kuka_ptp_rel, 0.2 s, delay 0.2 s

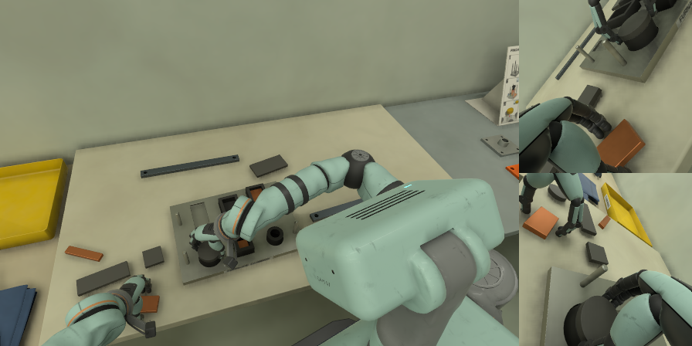R joints 99 26 -73 103 80 -84 87, 462 124 904, 0 -1 -100, 77 64 -1, 49, tips 13 9 104, 18 71 105, 3 71 105. L joints 41 107 -43 136 78 -41 49, 424 299 872, 0 0 -100, -91 42 0, 47, tips 12 -9 104, 18 -69 105, 3 -69 105. Torso joints 170. Base. Camera 76 205 1583, 60 -34 -72, -46 -89 3

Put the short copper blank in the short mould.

R: GRIP(34.4)
R: SET_thumb({thumb_x -1.3, thumb_y -8.4, thumb_z 1.9})
R: SET_index({index_x 0.6, index_y 5.5, index_z 1.0})
R: SET_middle({middle_x -1.0, middle_y 3.3, middle_z 0.8})
L: GRIP(39.7)
L: SET_thumb({thumb_x 0.3, thumb_y -7.2, thumb_z 0.0})
L: SET_index({index_x 0.0, index_y 6.2, index_z 0.0})
L: SET_middle({middle_x -0.1, middle_y 5.6, middle_z -0.4})
